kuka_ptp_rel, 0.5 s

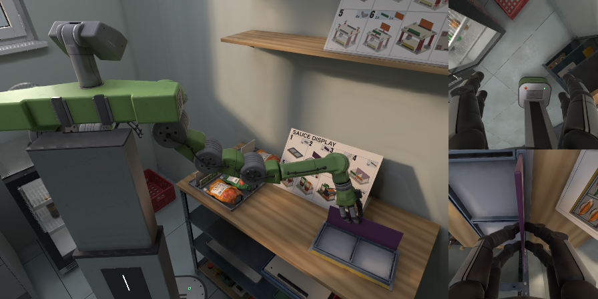R joints 92 43 12 44 137 93 98, -1 -866 95, -26 -34 -90, 80 -60 -1, 0, tips 18 -8 146, 18 7 146, -18 8 146, -18 -7 146. L joints -3 21 67 20 127 139 -140, 611 172 186, 0 0 -100, 0 -100 0, 126, tips 18 74 147, 18 -74 147, -18 -74 147, -18 74 147. Torso joints 736. Base. Camera -743 -384 931, 84 1 -54, -2 -100 -5

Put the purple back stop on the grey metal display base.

R: PTP_REL {A1 0.09, A2 -0.48, A3 0.43, A4 0.51, A5 -0.14, A6 0.52, A7 -0.42}
R: GRIP(15.2)
R: SET_thumb({thumb_x -0.1, thumb_y -10.6, thumb_z 0.3})
R: SET_index({index_x 0.0, index_y 12.5, index_z 0.5})
R: SET_middle({middle_x 0.0, middle_y 12.5, middle_z 0.5})
R: SET_ring({ring_x 0.0, ring_y -12.7, ring_z 0.5})
L: PTP_REL {A1 0.05, A2 -0.10, A3 0.10, A4 0.02, A5 0.00, A6 0.03, A7 -0.06}
